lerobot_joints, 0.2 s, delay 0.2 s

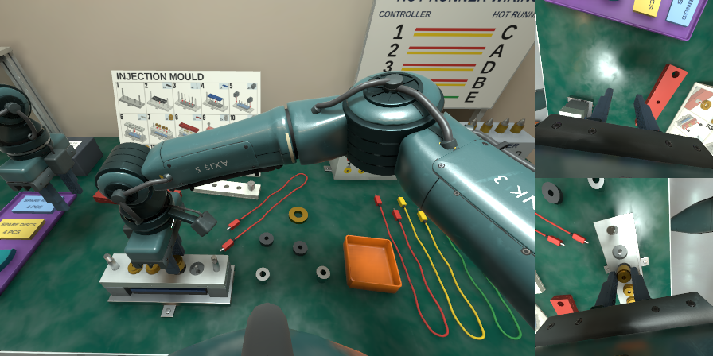R joints 95 -16 -104 79 -82 76 4, 346 167 109, 1 -1 -100, -100 1 -1, 25. L joints 105 66 -114 91 -85 81 -68, 469 412 142, 0 1 -100, 100 -1 0, 38. Torso joints 373. Base. Head 0 43. Camera 112 0 527, 73 0 -68, 0 -100 0
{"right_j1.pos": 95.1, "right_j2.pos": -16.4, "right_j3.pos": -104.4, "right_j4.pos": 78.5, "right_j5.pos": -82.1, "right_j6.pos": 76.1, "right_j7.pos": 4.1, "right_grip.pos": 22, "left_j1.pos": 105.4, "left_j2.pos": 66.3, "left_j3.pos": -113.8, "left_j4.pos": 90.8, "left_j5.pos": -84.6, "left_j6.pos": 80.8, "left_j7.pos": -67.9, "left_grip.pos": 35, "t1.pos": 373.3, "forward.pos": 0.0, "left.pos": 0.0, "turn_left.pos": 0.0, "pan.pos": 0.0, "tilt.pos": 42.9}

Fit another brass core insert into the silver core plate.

{"right_j1.pos": 93.8, "right_j2.pos": -16.5, "right_j3.pos": -105.8, "right_j4.pos": 78.2, "right_j5.pos": -83.1, "right_j6.pos": 74.9, "right_j7.pos": 4.1, "right_grip.pos": 0, "left_j1.pos": 105.4, "left_j2.pos": 66.3, "left_j3.pos": -113.8, "left_j4.pos": 90.8, "left_j5.pos": -84.6, "left_j6.pos": 80.8, "left_j7.pos": -67.9, "left_grip.pos": 35, "t1.pos": 373.3, "forward.pos": -0.1, "left.pos": 0.3, "turn_left.pos": 0.0, "pan.pos": 0.0, "tilt.pos": 42.9}
